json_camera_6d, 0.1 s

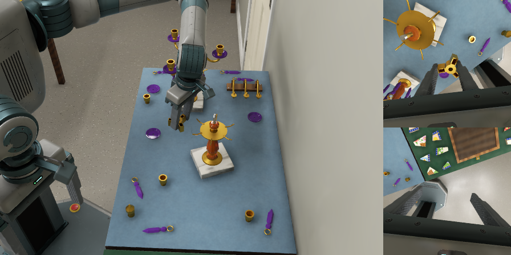R -260 180 725, -1 71 71, -50 61 -61, 128. L -36 -22 1249, -14 62 77, -62 55 -56, 46. Base. Camera 1821, 0 -71 -71
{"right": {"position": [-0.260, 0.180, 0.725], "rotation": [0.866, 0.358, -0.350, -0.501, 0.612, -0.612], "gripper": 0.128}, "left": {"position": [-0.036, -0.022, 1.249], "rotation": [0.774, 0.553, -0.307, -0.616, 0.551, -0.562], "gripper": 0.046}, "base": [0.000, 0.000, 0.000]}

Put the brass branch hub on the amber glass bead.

{"right": {"position": [-0.260, 0.180, 0.725], "rotation": [0.866, 0.359, -0.349, -0.500, 0.613, -0.612], "gripper": 0.128}, "left": {"position": [0.018, -0.062, 1.208], "rotation": [0.528, 0.712, -0.463, -0.844, 0.381, -0.377], "gripper": 0.037}, "base": [0.000, 0.000, 0.000]}
